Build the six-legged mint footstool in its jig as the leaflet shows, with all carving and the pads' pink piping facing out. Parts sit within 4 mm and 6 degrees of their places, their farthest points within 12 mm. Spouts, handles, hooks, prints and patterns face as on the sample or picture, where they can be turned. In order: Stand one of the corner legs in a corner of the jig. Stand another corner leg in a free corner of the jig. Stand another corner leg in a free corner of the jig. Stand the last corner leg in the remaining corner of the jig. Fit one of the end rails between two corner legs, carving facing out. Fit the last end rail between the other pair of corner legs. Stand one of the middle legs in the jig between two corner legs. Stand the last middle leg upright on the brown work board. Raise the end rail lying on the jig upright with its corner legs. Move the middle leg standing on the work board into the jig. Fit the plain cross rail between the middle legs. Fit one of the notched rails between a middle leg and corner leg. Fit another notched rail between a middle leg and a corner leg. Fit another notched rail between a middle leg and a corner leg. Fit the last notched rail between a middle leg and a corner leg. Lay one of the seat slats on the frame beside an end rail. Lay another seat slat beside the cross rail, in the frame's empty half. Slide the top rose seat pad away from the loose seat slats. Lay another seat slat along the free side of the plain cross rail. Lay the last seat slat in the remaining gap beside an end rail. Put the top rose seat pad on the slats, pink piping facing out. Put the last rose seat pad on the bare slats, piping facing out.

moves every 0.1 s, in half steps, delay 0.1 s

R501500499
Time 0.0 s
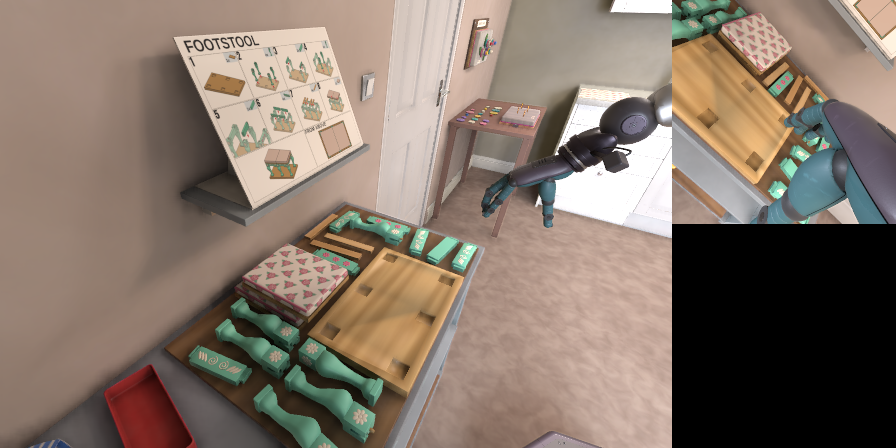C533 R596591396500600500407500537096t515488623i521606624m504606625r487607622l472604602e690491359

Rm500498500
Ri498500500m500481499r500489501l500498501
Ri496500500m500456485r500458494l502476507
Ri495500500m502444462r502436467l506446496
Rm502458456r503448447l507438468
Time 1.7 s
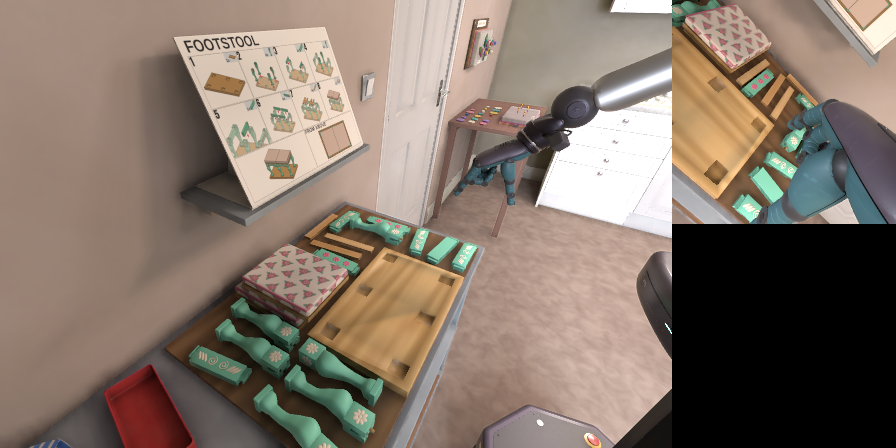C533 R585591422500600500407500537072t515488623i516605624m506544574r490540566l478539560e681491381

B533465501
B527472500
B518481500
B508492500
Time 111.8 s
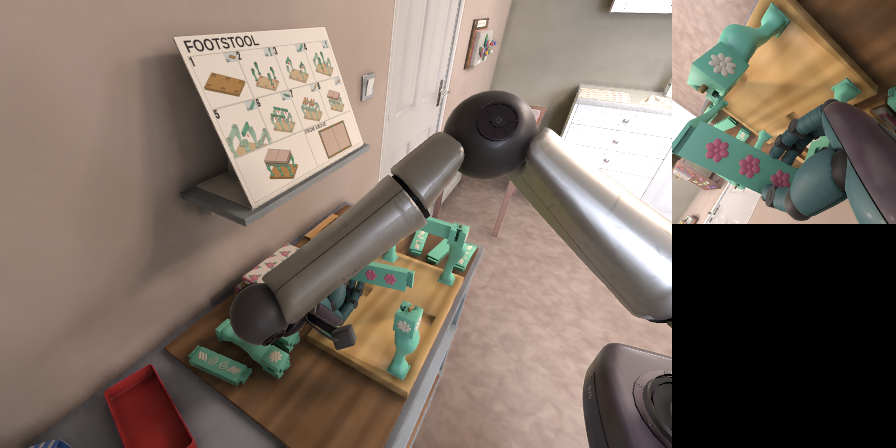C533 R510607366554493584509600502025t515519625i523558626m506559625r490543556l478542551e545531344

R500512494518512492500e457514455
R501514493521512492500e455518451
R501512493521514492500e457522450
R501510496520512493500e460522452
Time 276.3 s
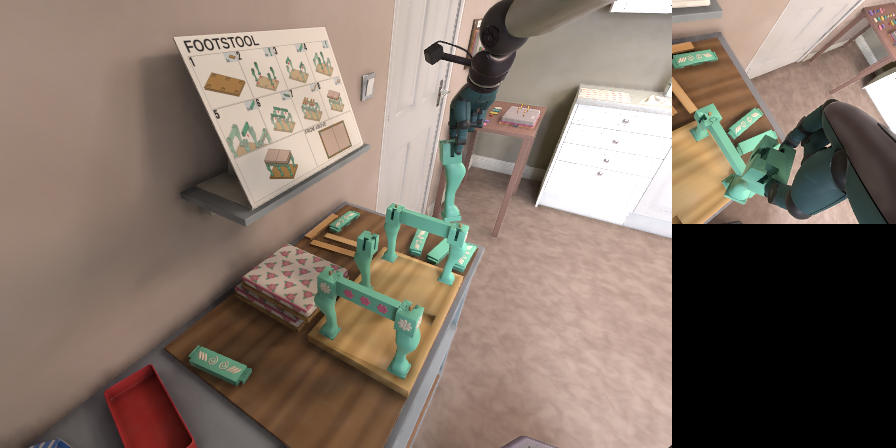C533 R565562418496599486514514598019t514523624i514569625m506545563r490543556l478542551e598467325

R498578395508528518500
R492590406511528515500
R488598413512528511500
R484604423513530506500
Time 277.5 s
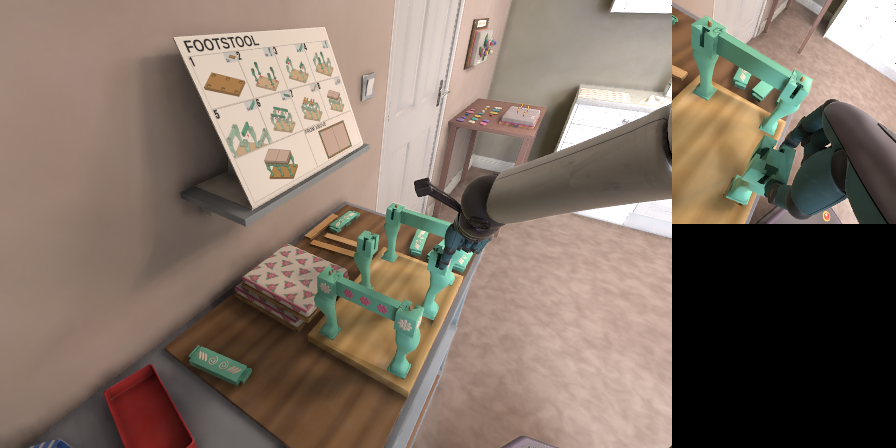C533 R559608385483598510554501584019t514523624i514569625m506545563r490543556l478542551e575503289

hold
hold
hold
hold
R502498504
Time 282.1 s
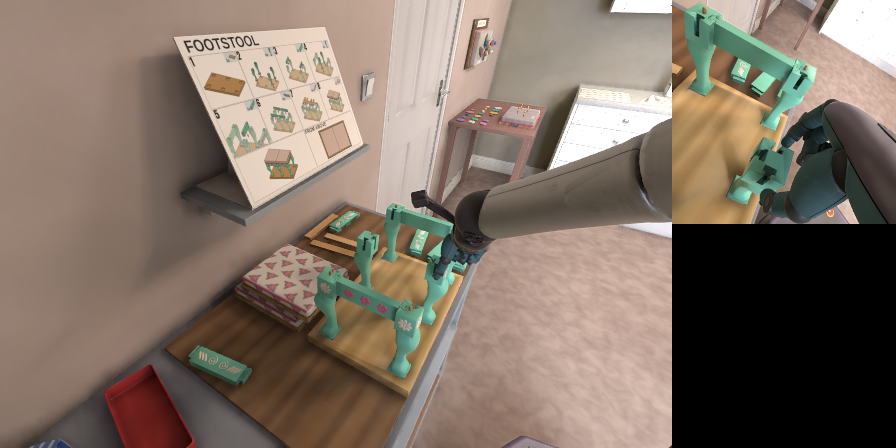C533 R559613385483598511557501582032t515514624i515579626m506544574r490540566l478539560e573507288

R508462497
R506480500
hold
hold
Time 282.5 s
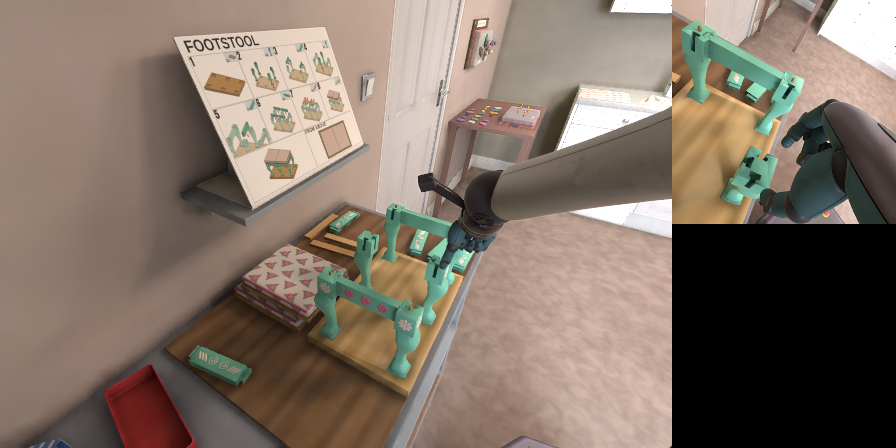C533 R560606384483598511557501582032t515514624i515579626m506544574r490540566l478539560e576502287

hold
Ri501501500m500500501
Rt500494501i502508501m499501512
Rt500485501i505514501m499513534
Rt500477499i505522499m499544547
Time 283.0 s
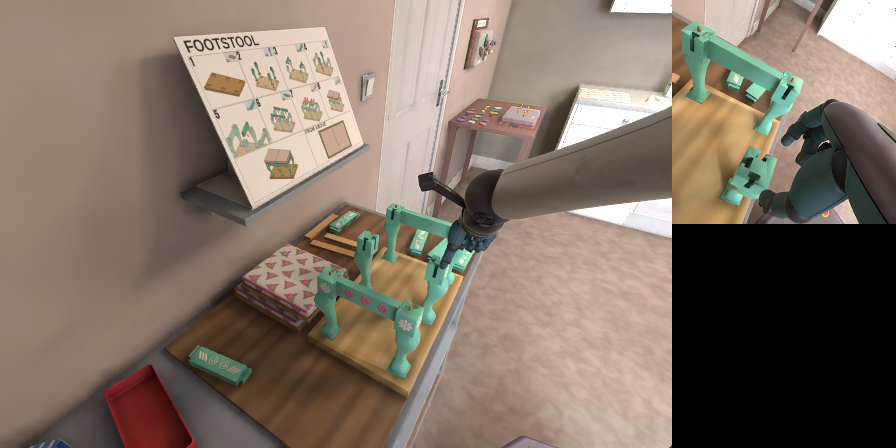C533 R560605384483598511557501582037t515511625i516584626m506543581r490540566l478539560e577502287

Rt500480498i506518498m500558538
Rt500487498i505512498m501544517
Rm501524502
Rm501511499
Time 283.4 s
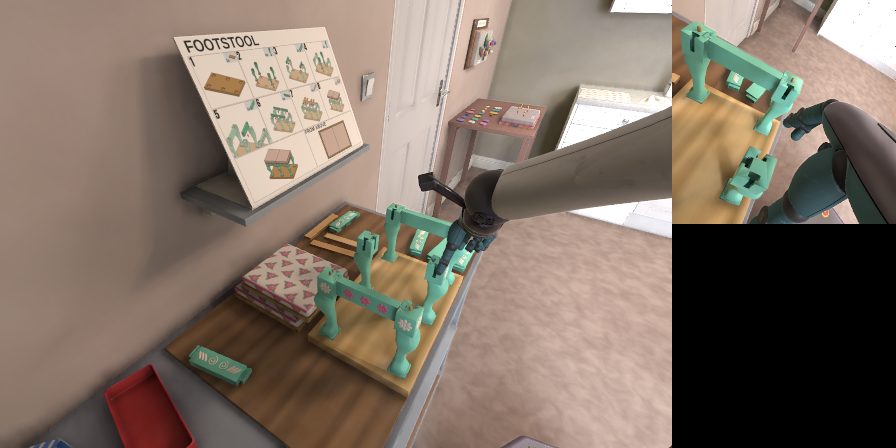C533 R560605384483598511557501582096t515489623i522604625m505596626r490540566l478539560e577502287

hold
hold
hold
R508470510497498500500t500504501i500497501m500497500
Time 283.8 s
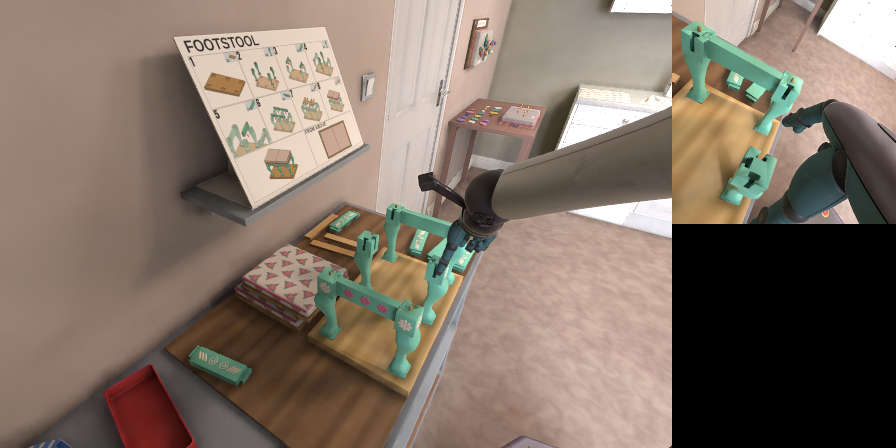C533 R560605384483598511557501582096t515488623i524605625m506607625r490540566l478539560e577502287

R512442522497494500500t500516501i500488500m500488500
R519424553491486498500i500488500m500488500
R522426583487478496500t500513500i500490499m500488500
R526442608481470494500t500512500i500490500m500488500
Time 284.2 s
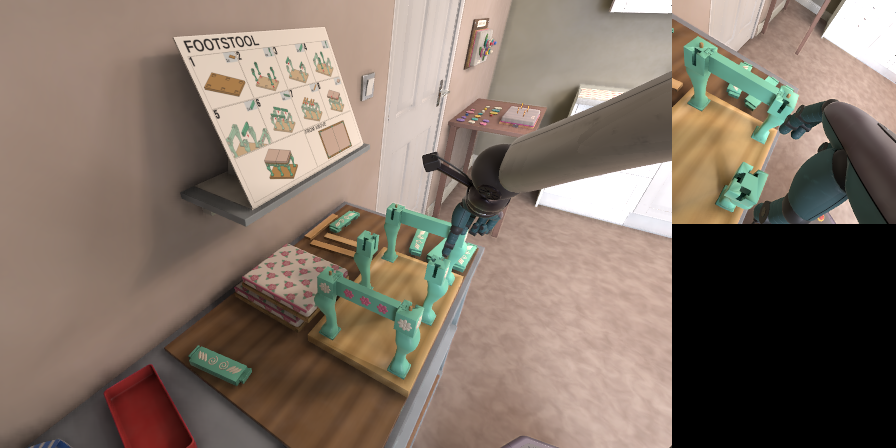C533 R562597388483598507553503585076t515502624i524592625m506595625r490540566l478539560e579495290

R528462618478466494500t500507500i500494500m500488500
R529484616478462491500t500506500i500494500m500494500
R532500610480460490500i500495500m500495500
R532514605481458488500t500505500i500498500m500499500
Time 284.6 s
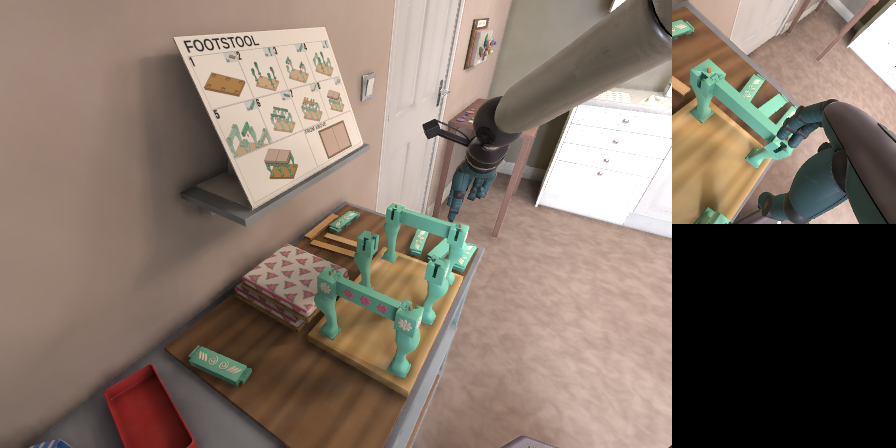C533 R566591407488599492535512593058t515511624i524584625m506584625r490540566l478539560e582481316

R531526599483456489500t500515499i500494500m500493499r500500498l501501498
R533538595485456489500t500505500i500497500m500497500r499500500l500501500
R534548588488454489500t500496500i500499500m500499500r500500501
R535560583491454489500l500500501
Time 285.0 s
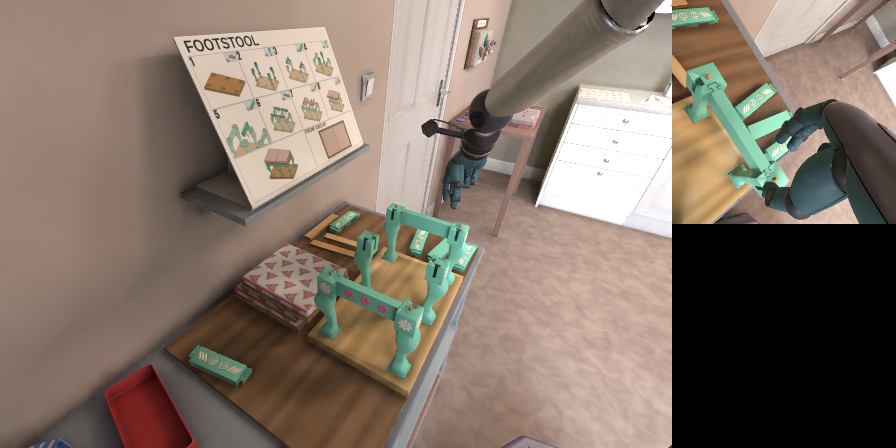C533 R571596424499598480512520597044t515520624i524579625m506579625r490540565l479539559e587479342

R535568578494452492500
R536578573497452494500i500501500
R536586571499452499500
R534592566503452503500
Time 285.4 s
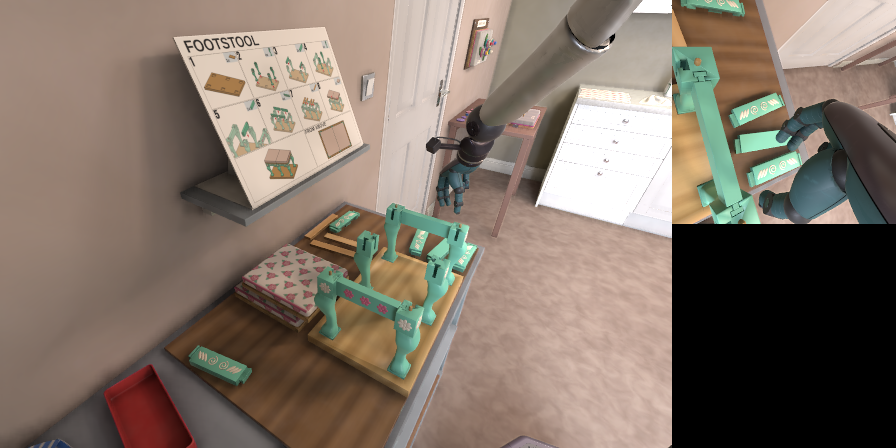C533 R576608437511597477485524596053t515513624i524581625m506580625r490540566l479539560e593484363

R534598561505454507500
R532604554506454511500
R532606548508456515500
R530604541508456521500
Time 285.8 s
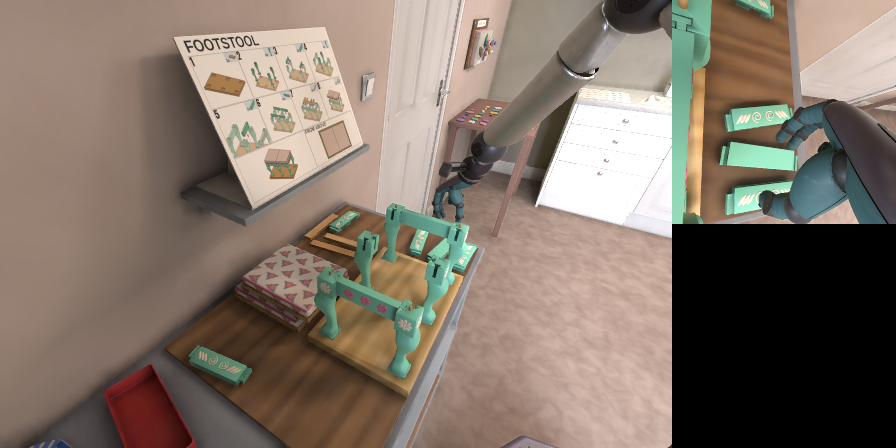C533 R582625448513598482458522588053t515512624i524581625m506581625r490540566l479539560e606494385

R526600534510460525500
R523592529508464529500
R517582523507468531500
R514564518507472528500
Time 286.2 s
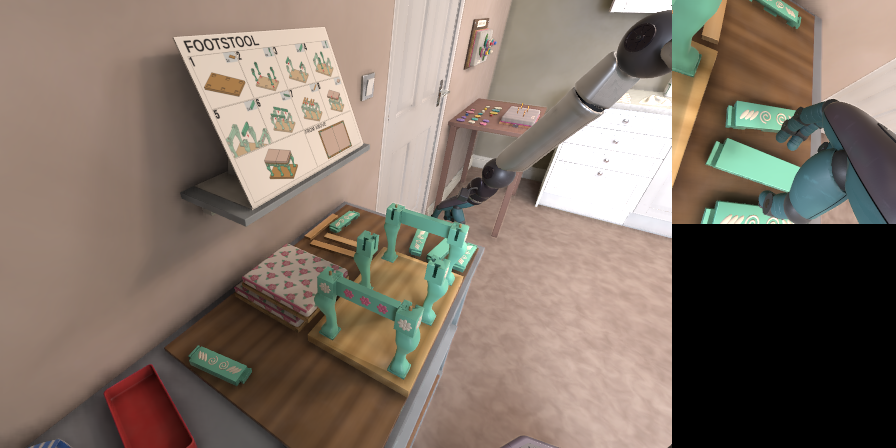C533 R586643454503599488437511576053t515512624i524581625m506581625r490540566l479539560e633512404

R509548511505478524500
R504528504
hold
R500504497502498504500
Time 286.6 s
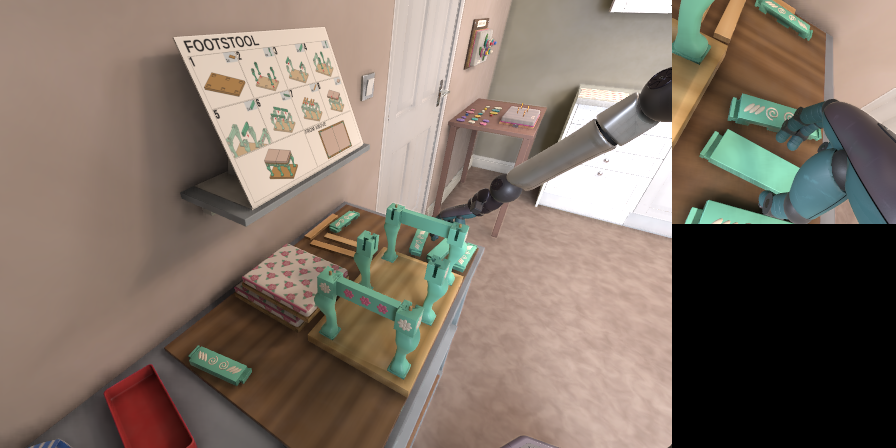C533 R587650457493599490427501569053t515512624i524581625m506581625r490540566l479539560e657532409

hold
hold
hold
R500512497
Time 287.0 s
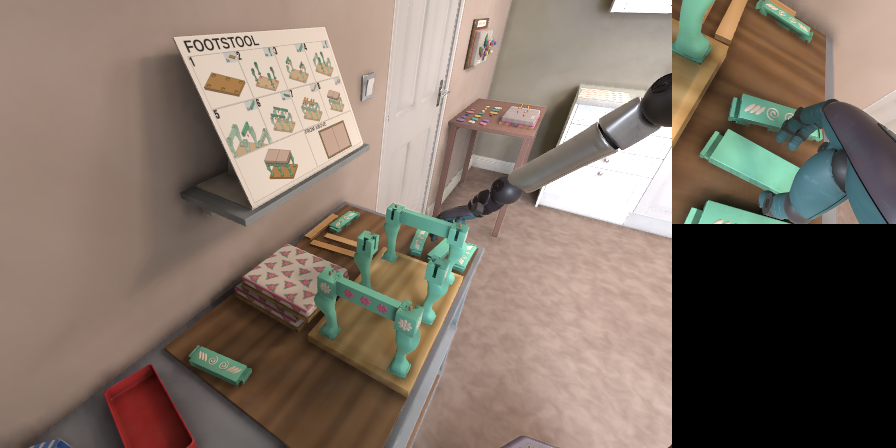C533 R587651457491599491427500568053t515512624i524581625m506581625r490540566l479539560e659534408

R498526496
R498536496
R498534496
R500522497
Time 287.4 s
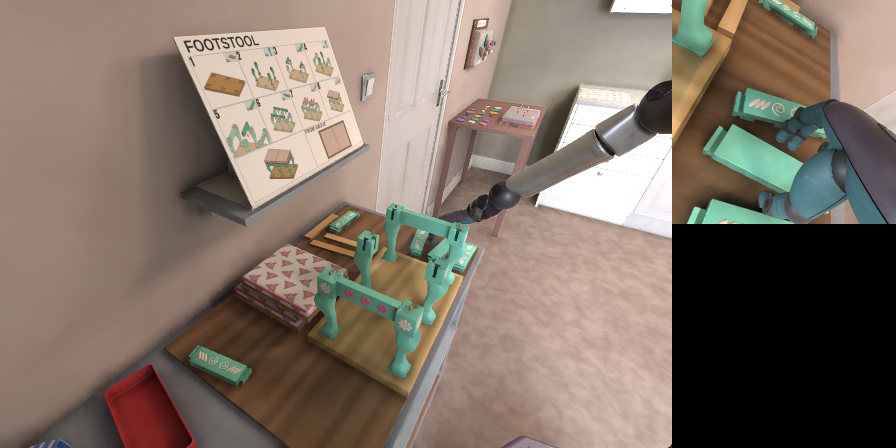C533 R586655457492599491427500568053t515512624i524581625m506581625r490540566l479539560e659537409

hold
R501502499
Rt500506500i500495500m500495500
hold
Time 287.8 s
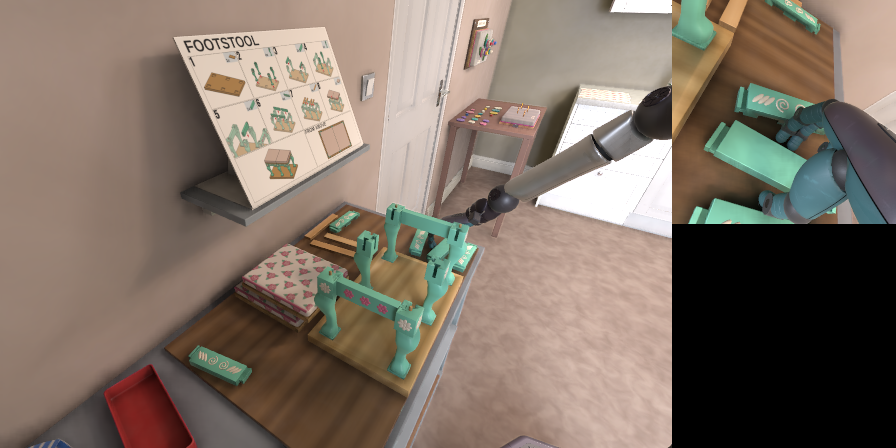C533 R586657456491599491427500568053t515512624i524581625m506580625r490540566l479539560e658540409

Ri500495500
Rt500504500i500495500m500495500
Rt500504500i500495500
Ri500495500m500495500
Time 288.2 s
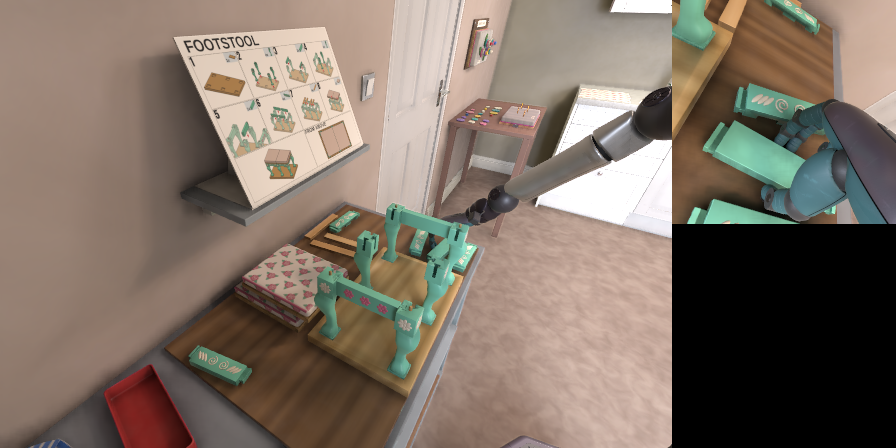C533 R586657457491599491427500568042t515519624i524574625m506577625r490540566l479539560e659540409

Rt500504500i500495500m500495500
Rt500499500i500499500m500495500
Rm500495500
Ri500501500m500495500
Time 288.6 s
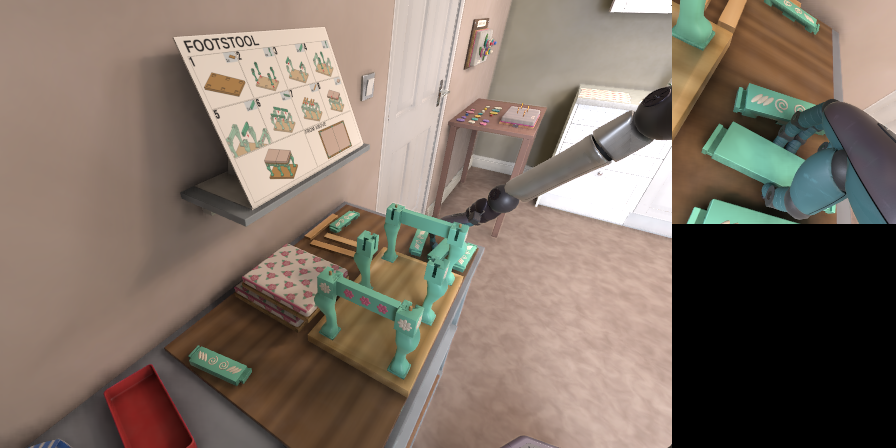C533 R586657457491599491427500568037t515520625i524571626m506574625r490540566l479539560e659540409

Rm500495500
Rm500494500
hold
Rm500494500
Rt500502500i500498500m499498499
Rt500509499i499495499m499495498r500500499l500500499
Rt501515497i499492498m499492497r500500497l501500497
Rt501518496i499491498m500490497
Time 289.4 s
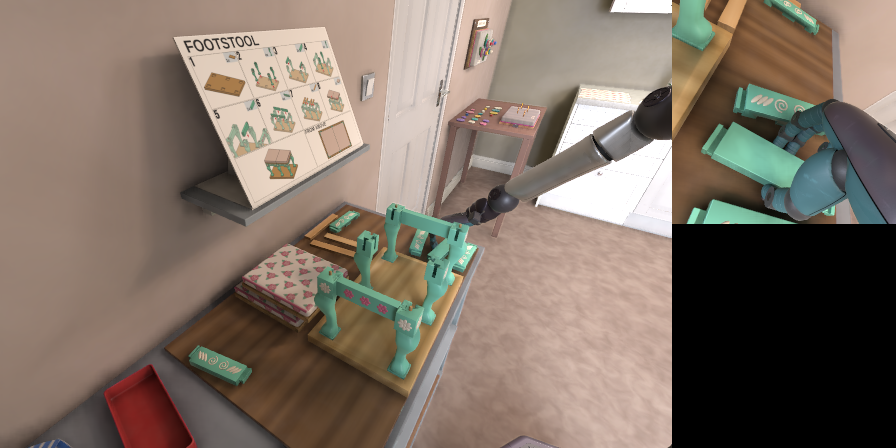C533 R586657457491599491427500568036t515520624i524571626m506571626r490540566l479539560e659540409

Rr500500497
Ri499491498m500490497r500500497l501500498
Rl500500498
Rr500500497l500500498
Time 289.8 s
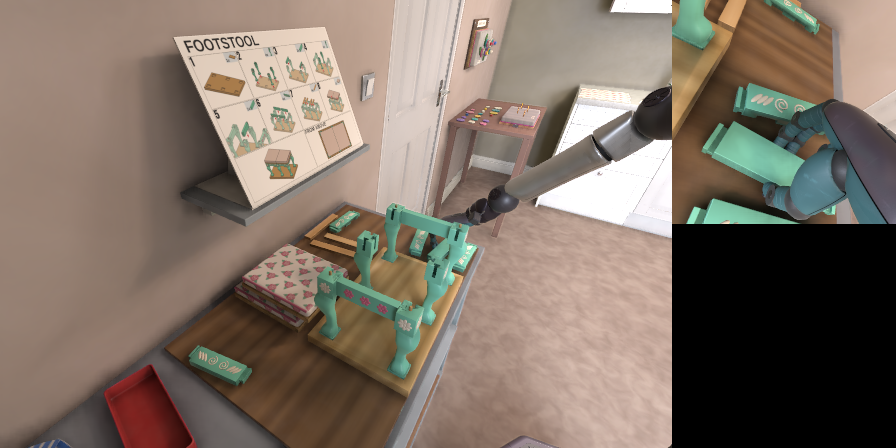C533 R586657457491599491427500568033t515522624i524570625m507570625r490540562l479539556e659540409

Rr500500497l500500498
hold
Rr500501497l500501498
R501486496
R501462496
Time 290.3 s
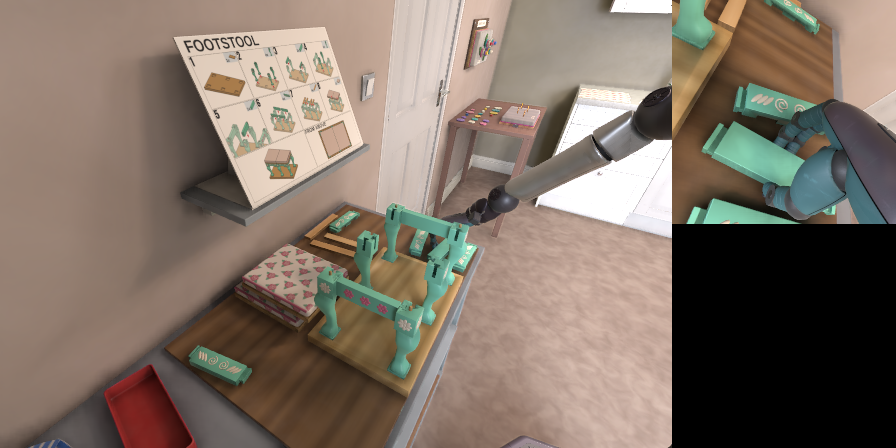C533 R586657457491599491427500568033t515522624i523570625m507570625r490540558l479540553e659540409

R500440500494504497500t501517496r499501499l500501498
R500432503483510495500
R499430504471516493500t500512498i500494499m499493498r500501499
R495424506464520492500r500501499
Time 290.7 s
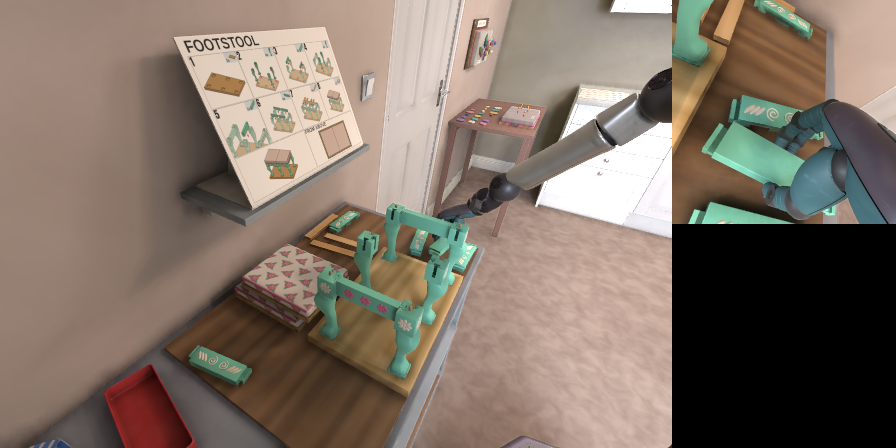C533 R586649457493599485429505570033t515521624i523570625m507570625r490541557l478541551e657532409

R492418506461522492500r500502499l500501500
R489412503461522492500t501513497
R487408499460522493500
R484404496460522493500
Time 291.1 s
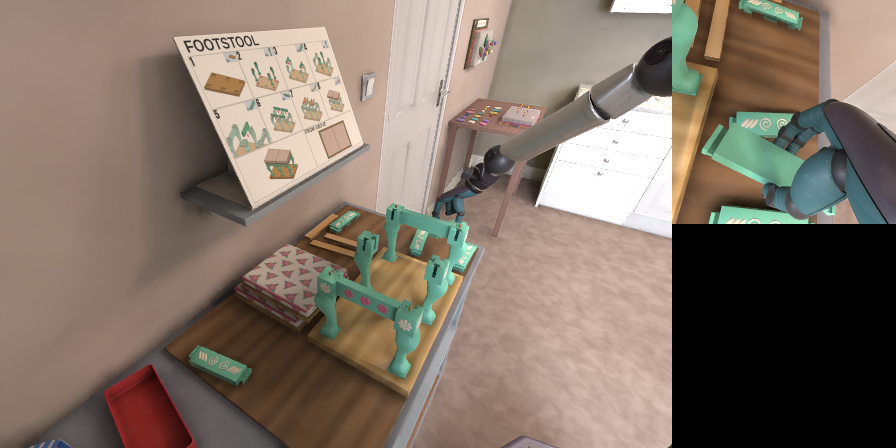C533 R585635457494593465439525575034t515521624i524570625m506570625r490543556l478542551e648520407

R478402491460524493500m500493498
R472402486461524492500
R466404477463526493500t501515497i499493498m500492498
R463408469463528493500t501517496i499492498m500491497
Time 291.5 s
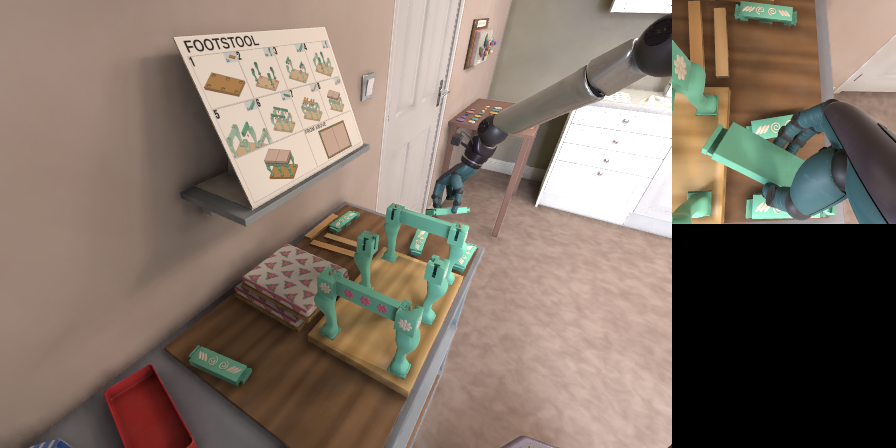C533 R582621455492585447450542575034t515521624i524570625m506570625r490543556l478542551e641511405

R457414458464528495500
R454420450464530495500e477466484
R451430441464530495500
R447440433464530495500
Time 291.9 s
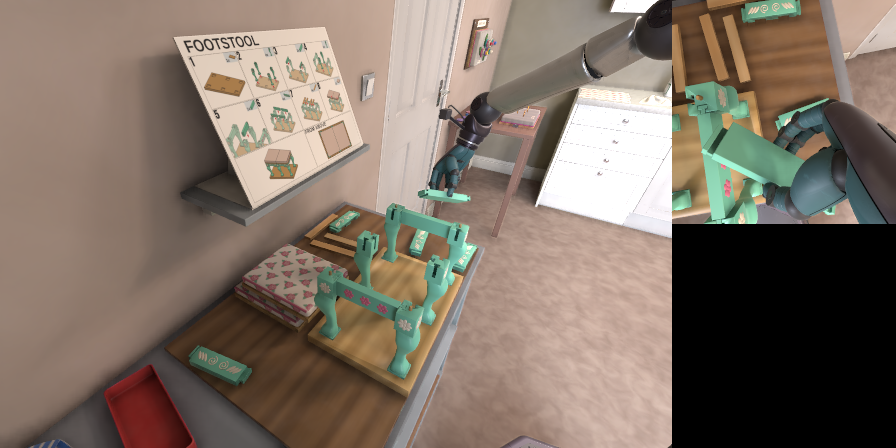C533 R573604447484570431466562571033t515521624i524569625m507570625r490543556l478542551e635504401

R444450427466530496500
R441460422466530496500
R441470419466530496500
R441480416464530495500t501512498i499494499m499493498
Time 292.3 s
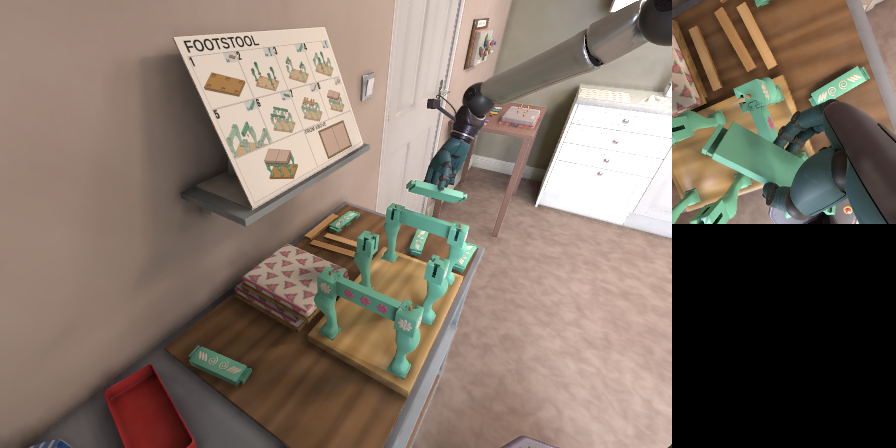C533 R563595435472556422480576562033t515521624i524569625m507570625r490543556l478542551e632499398

R442490415463528496500
R444498413463528496500
R445506415463528499500
R448512417463528499500
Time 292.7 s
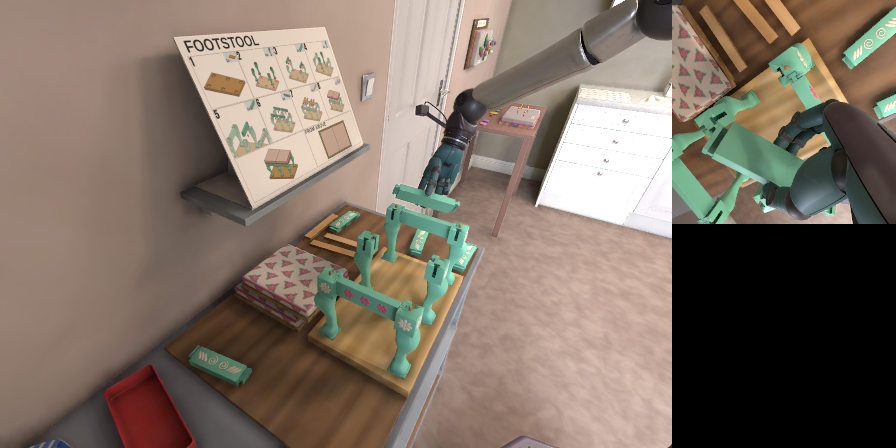C533 R553593420460540417492588546034t515521624i524570625m506570625r490543556l478542551e628497396

R453520421462526500500
R456526424460524502500
R461534430461524505500
R468540441462524506500
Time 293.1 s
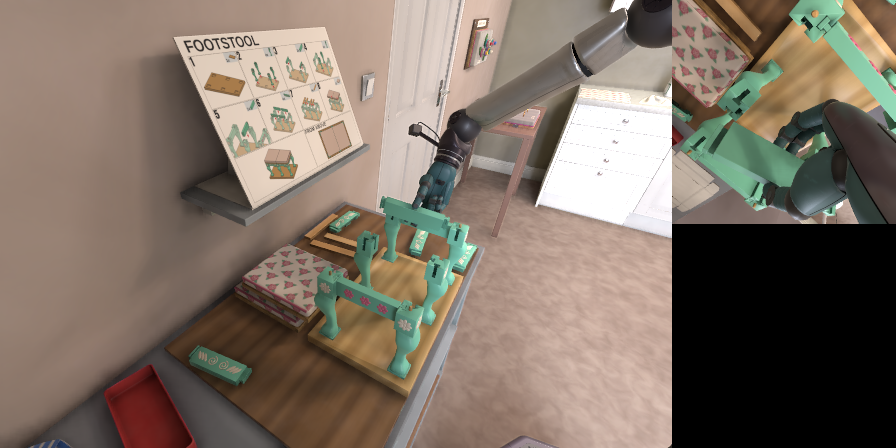C533 R544596407447521418498597526034t515521624i524570625m506570625r490543556l478542551e625500397

R477544451465522509500
R483546465471518508500e517564529
R492538479480514507500
R497522489489508503500
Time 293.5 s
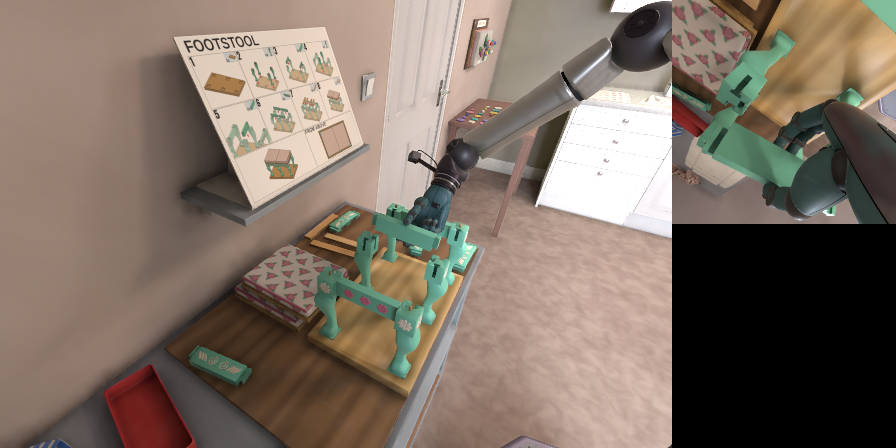C533 R539603400437503422496600507034t515521624i524570625m506570625r490543556l478542551e626509401

hold
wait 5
R501498496
Rm500494499
hold
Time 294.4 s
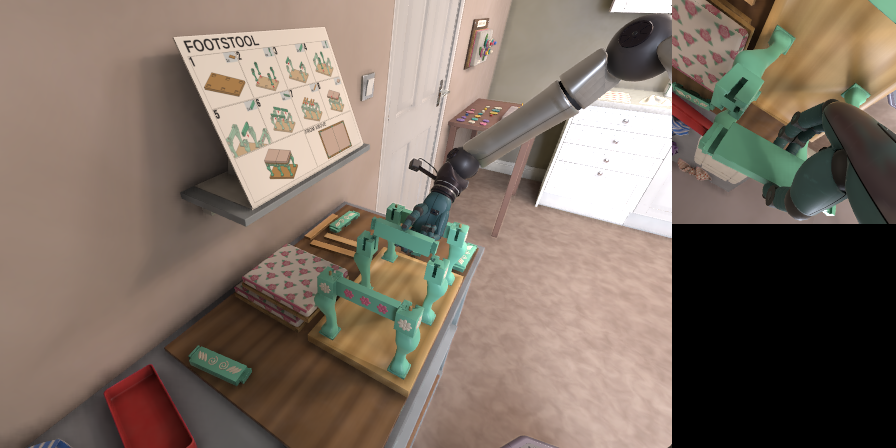C533 R539605399435500424495600503034t515521624i524570625m506570625r490543556l478542551e628513403

R501498496
hold
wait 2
R503500500503498500500
R501502501
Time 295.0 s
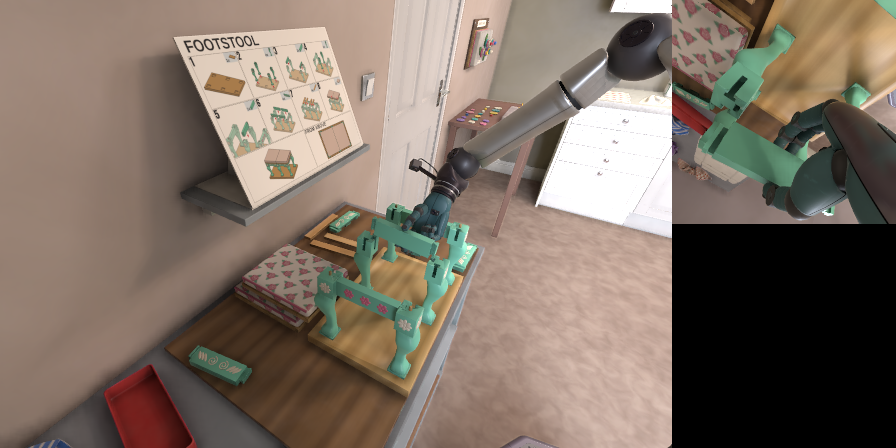C533 R539605399435500424495600503034t515521624i524570625m506570626r490543556l478542551e628513403

R502504504504496498500
R502504504
R501506501
R501506499501498499500
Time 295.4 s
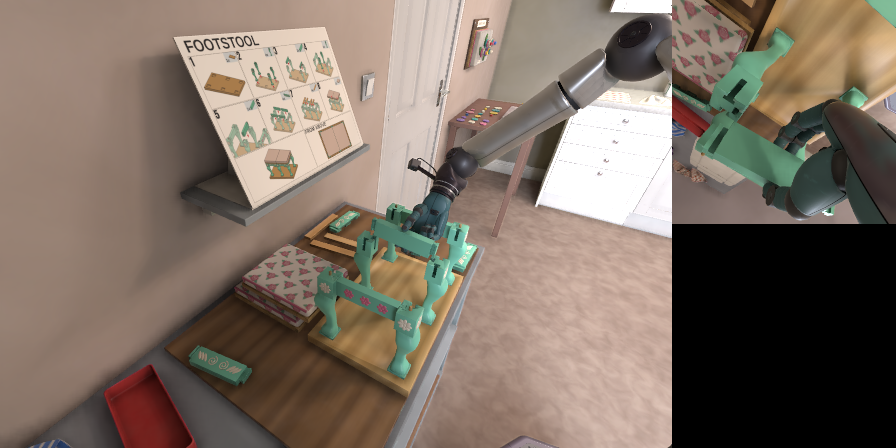C533 R539606399436501423496600505034t515521624i524570625m506570626r490543556l478542551e627513403

R501508499
R501508499
R501510499
R503508497
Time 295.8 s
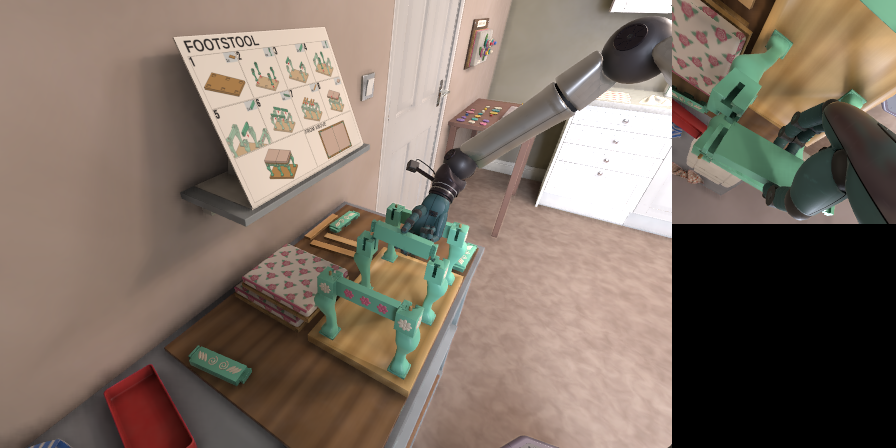C533 R539607399437502422496600506034t515521624i524570625m506570626r490543556l478542551e626514403

hold
R501502499
R501500499
hold
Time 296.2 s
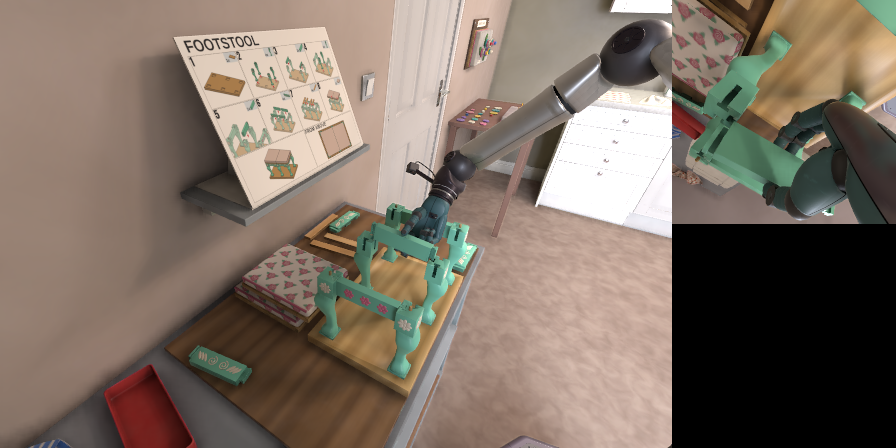C533 R539609399437502422496600506034t515521624i524570625m506570626r490543556l478542551e626515403

hold
R505498494
R510498492499500499500
R508500494497500497500
R506502497494500495500
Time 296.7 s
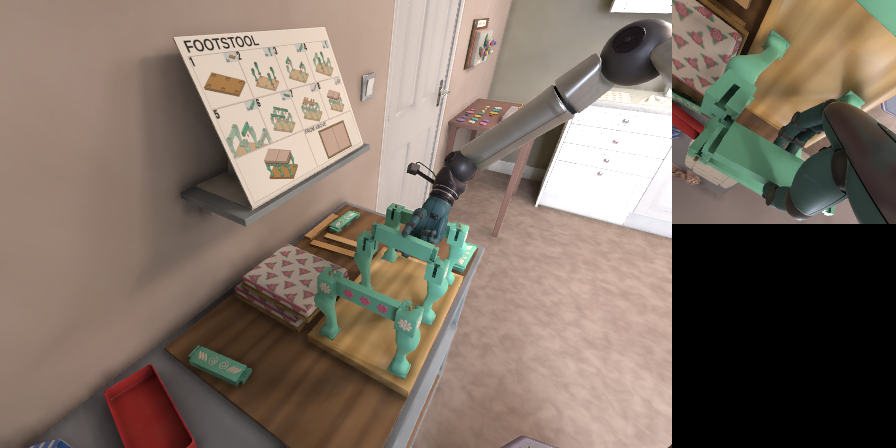C533 R540609399437502422497600505034t515521624i524570625m506570626r490543556l478542551e626515403

R501504499495500493500
R499504499495500493500
R499504499497500494500
R499502499
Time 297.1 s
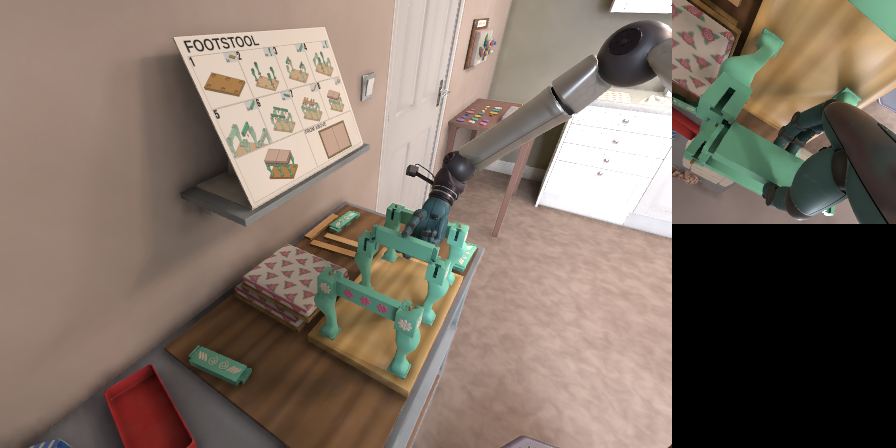C533 R540610399437502422501600502034t515521624i524570625m506570626r490543556l478542551e625515403

R499506499
R499510499
R501512499
R501512499t501515497m500494498
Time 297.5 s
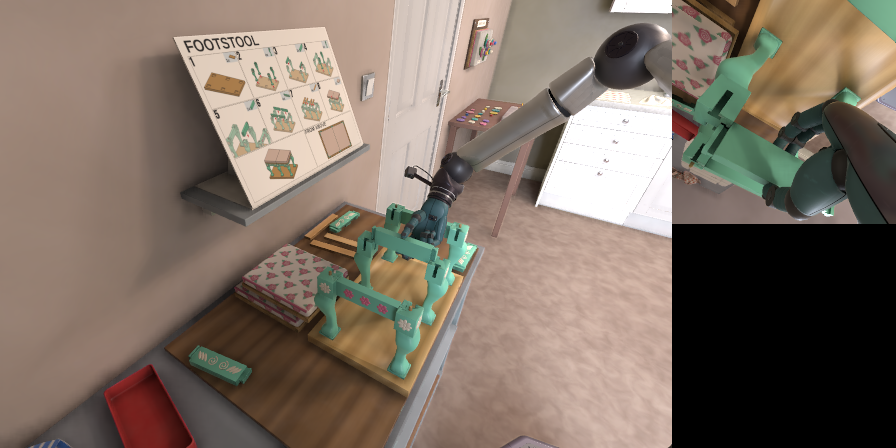C533 R540611399437502422502600501034t515520624i523569625m506569626r490543556l478542551e624516403

Rt501517496i499494498m500493497
Rt501519496i499493498m500492497
hold
Rt502519496
hold
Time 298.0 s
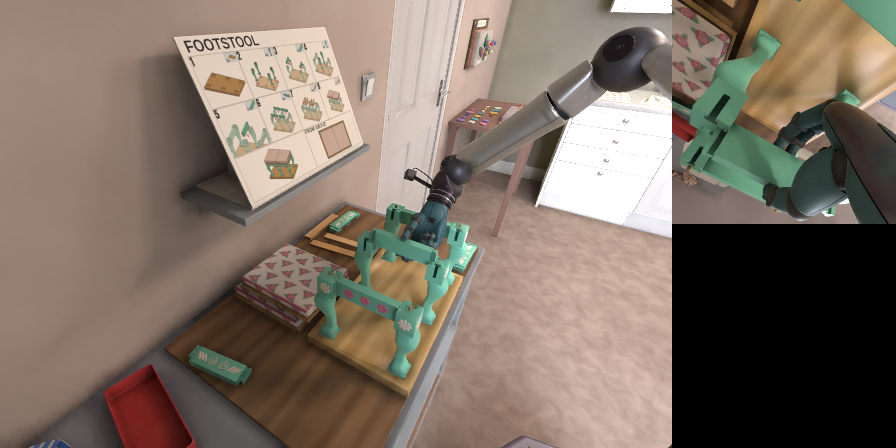C533 R540612399437502422502600502033t514520624i523568625m506569625r490543556l478542551e623517403

hold
R500504500
R500508500
R500510500
R500510500
R501512499
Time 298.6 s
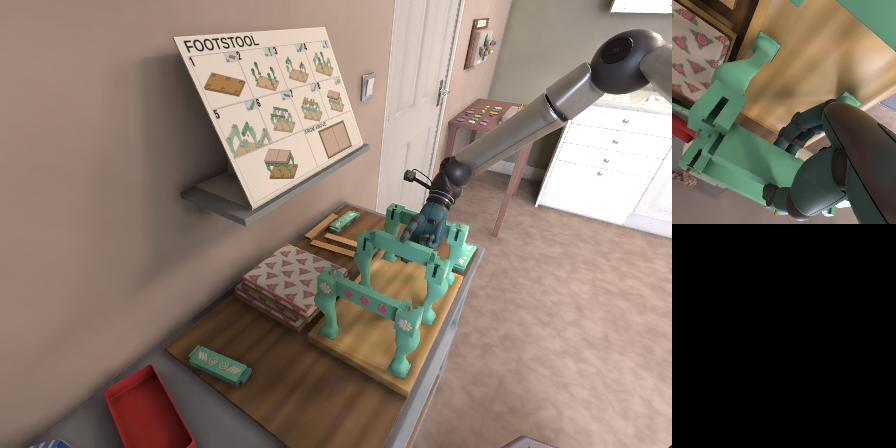C533 R539613399437502422502600502033t514520624i523568625m506569625r490543556l478542551e623518403

R500512497
R500512500500502500500
R500510500
hold
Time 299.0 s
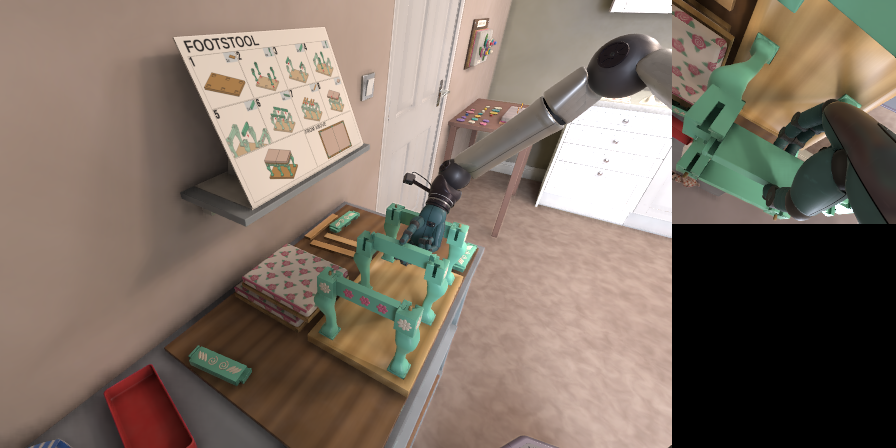C533 R539615399437502422502600501033t514520624i523568625m506569625r490543556l478542551e623520404

hold
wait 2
R501504499
R501508499
R501510499500500497500
